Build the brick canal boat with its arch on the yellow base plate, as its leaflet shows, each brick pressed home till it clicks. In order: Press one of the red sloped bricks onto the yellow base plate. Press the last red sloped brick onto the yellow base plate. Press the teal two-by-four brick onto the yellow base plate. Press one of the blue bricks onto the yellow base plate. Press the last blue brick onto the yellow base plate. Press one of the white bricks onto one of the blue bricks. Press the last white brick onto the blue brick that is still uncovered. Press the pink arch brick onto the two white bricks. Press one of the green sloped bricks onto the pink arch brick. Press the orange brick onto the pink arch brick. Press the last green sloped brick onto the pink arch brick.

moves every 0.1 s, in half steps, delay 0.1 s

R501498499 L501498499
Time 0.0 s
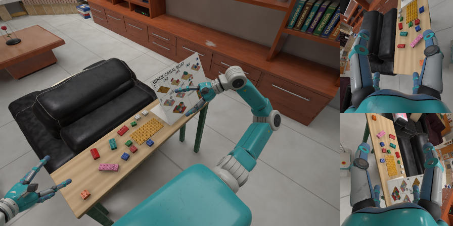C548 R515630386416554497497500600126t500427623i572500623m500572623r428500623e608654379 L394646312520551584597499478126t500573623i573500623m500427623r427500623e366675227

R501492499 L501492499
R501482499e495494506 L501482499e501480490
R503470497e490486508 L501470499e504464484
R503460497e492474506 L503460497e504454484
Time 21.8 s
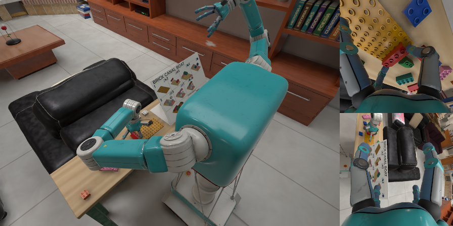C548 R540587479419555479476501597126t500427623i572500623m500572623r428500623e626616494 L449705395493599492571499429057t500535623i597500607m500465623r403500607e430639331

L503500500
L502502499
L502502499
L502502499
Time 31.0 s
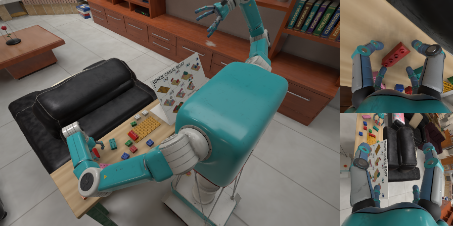C548 R540587479419555479476501597126t500427623i572500623m500572623r428500623e626616494 L396709371508599506445499584079t500549623i543500623m500456623r457500623e435651309

Lt500488500i488500500m500512500r512500500
Lt500488500i488500500
Lt500488500i488500500m500512500r512500500
Lt500494500i495500500m500501500r505500500
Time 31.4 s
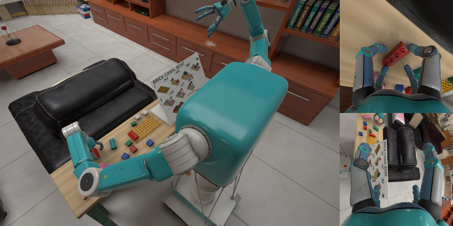C548 R540587479419555479476501597126t500427623i572500623m500572623r428500623e626616494 L396709371508599506445499584062t500539623i536500623m500464623r464500623e435651309

Lt500501500i495500500r505500500
Lt500498500i498500500m500504499r501500500
Lt500488497i485500495m500520494r515500495
Lt500476492i473500487m500533487r527500487
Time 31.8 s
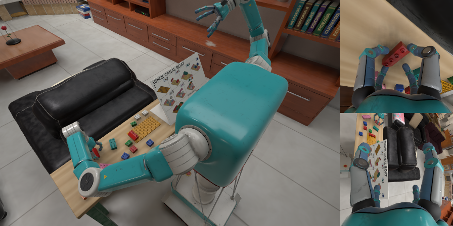C548 R540587479419555479476501597126t500427623i572500623m500572623r428500623e626616494 L396709371508599506445499584061t500538624i529500623m500464624r471500623e435651309

Lt500470488i467500481m500540480r533500481
Lt500471488i476500486r522500487
Li494500496r498500503
Li506500499r488500508
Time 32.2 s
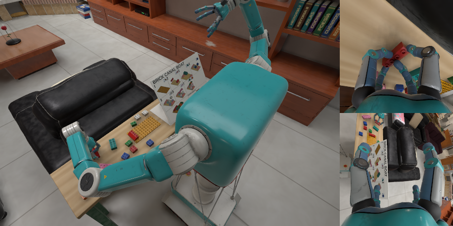C548 R540587479419555479476501597126t500427623i572500623m500572623r428500623e626616494 L396709371508599506445499584057t500536623i519500619m500466623r499500610e435651309

hold
Li506500498r487500506
Li507500499r487500506
Li509500500r486500505
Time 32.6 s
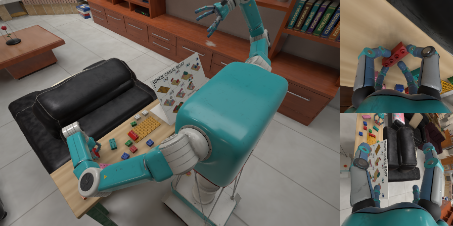C548 R540587479419555479476501597126t500427623i572500623m500572623r428500623e626616494 L396709371508599506445499584057t500536623i524500618m500466623r487500617e435651309

Li507500502r487500504
hold
hold
hold
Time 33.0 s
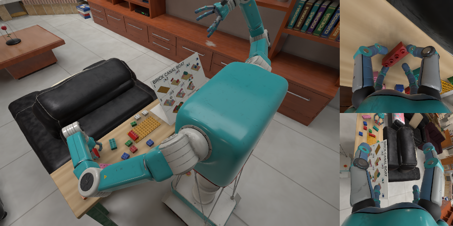C548 R540587479419555479476501597126t500427623i572500623m500572623r428500623e626616494 L396709371508599506445499584057t500536623i532500619m500466623r472500623e435651309

L502492499
L502484499
L500464497
L504446502500500503500
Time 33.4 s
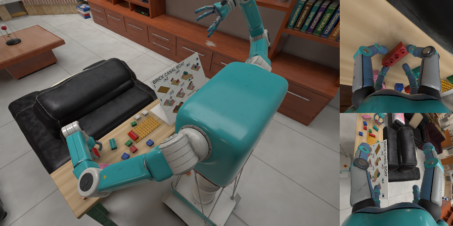C548 R540587479419555479476501597126t500427623i572500623m500572623r428500623e626616494 L396708371508599506445499584057t500536623i533500620m500466623r471500623e434650309

L526442516505496518500
L550446533510494535500
L569462542515494546500e518522463
L577476551520494545500e522534479
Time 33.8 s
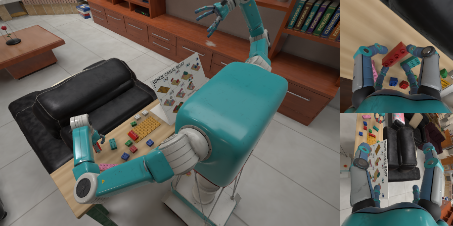C548 R540587479419555479476501597126t500427623i572500623m500572623r428500623e626616494 L403696376490599511444485582057t500536623i533500620m500466623r470500623e434648303

L584484556517494524500
L584484560513494505500
L584484560508494494500
L584486560507494490500
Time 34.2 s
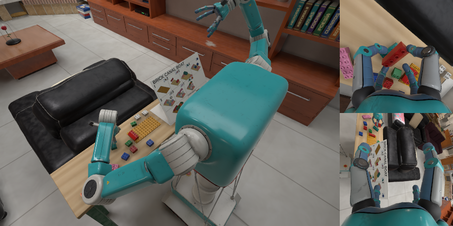C548 R540587479419555479476501597126t500427623i572500623m500572623r428500623e626616494 L418693387474594521445467577057t500536623i533500620m500466623r470500623e438655304

L586492559507496490500
L588496558507496490500
L588504558507494490500e517522559
L588510558504494488500e515512563
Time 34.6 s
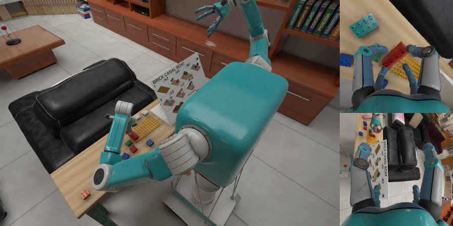C548 R540587479419555479476501597126t500427623i572500623m500572623r428500623e626616494 L439692401481594527438467572057t500536623i533500620m500466623r470500623e440661317

L584514556490496475500e515502580
L582514557476498463500e512486597
L582520560473498465500e520486601
L576524559477498475500
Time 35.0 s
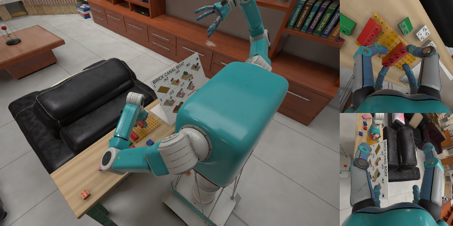C548 R540587479419555479476501597126t500427623i572500623m500572623r428500623e626616494 L458696414499599516431488572057t500536623i533500620m500466623r470500623e443661334

L563526551486500488500
L547524543
L530518528
L516510516
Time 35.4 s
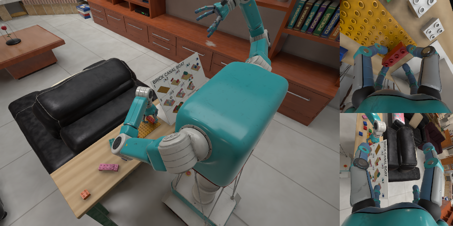C548 R540587479419555479476501597126t500427623i572500623m500572623r428500623e626616494 L471702424507599507431500572057t500536623i533500620m500466623r470500623e451661350

L509506506
L508504504
L505502504
hold
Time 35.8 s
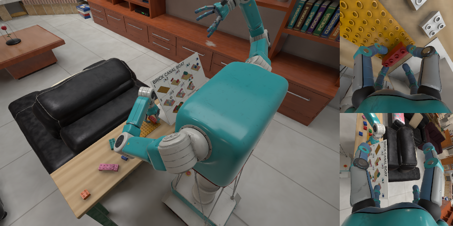C548 R540587479419555479476501597126t500427623i572500623m500572623r428500623e626616494 L473704426507599507431500572057t500536623i533500620m500466623r470500623e453661352

hold
hold
L502498503503496498500
L503502505
L502504503503498498500
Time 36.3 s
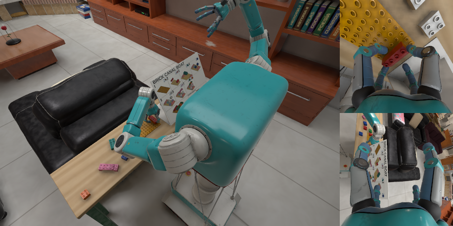C548 R540587479419555479476501597126t500427623i572500623m500572623r428500623e626616494 L473704427508599508430499571057t500536623i533500620m500466623r470500623e453662352

L500502500
L500500500
L500500500
L502502499
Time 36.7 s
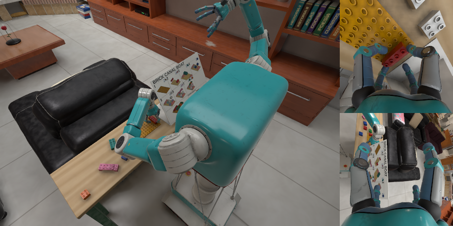C548 R540587479419555479476501597126t500427623i572500623m500572623r428500623e626616494 L473705427509599510429499571057t500536623i533500620m500466623r470500623e453662352

hold
L500500497
L500504500
L500508500
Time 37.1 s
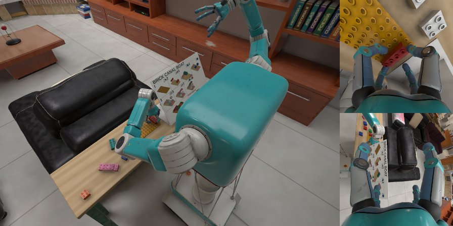C548 R540587479419555479476501597126t500427623i572500623m500572623r428500623e626616494 L473706427509599510429499571057t500536623i533500620m500466623r470500623e453662352

L500514497
R500498500 L500524497
L500532497
L500534497
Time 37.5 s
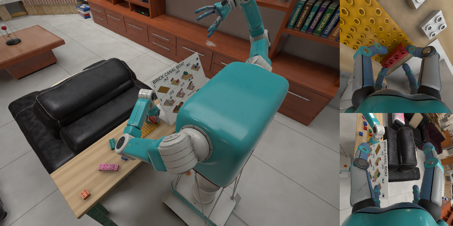C548 R541587478419555479476500597126t500427623i572500623m500572623r428500623e626616494 L473707427509599511430498571057t500535622i533500620m500465623r470500623e453663352

L500528497
hold
L500520497
L500508497
L500496497
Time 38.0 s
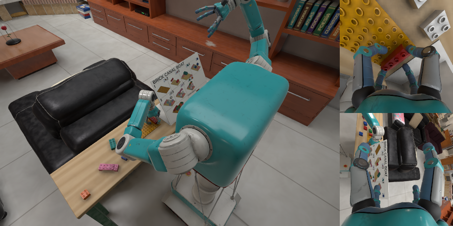C548 R541587478419555479476500597126t500427623i572500623m500572623r428500623e626616494 L473708428509599511430498571057t500535622i533500620m500465622r470500623e454663352

L500496497
hold
hold
L500496497
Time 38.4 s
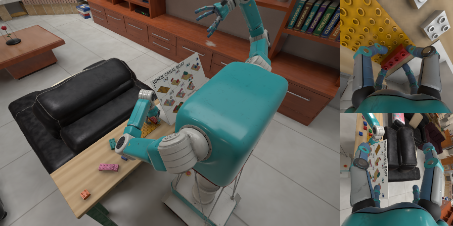C548 R540587479419555479476501597126t500427623i572500623m500572623r428500623e626616494 L473708427509599510429499571057t500535622i533500620m500465623r470500623e454663352

L499494498
L499494498
L499494498
L500498497
